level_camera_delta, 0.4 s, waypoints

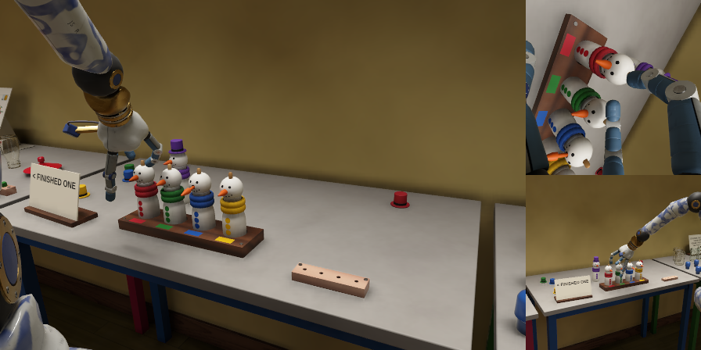R -272 232 818, -6 77 64, 43 -56 71, 77, tips 0 -90 143, 22 12 147, -21 12 147. Base. Camera 392, -1 31 95, 100 4 0

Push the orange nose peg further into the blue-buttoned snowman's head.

R570474486455499495501t500500501i499500500m500500500 B500500500
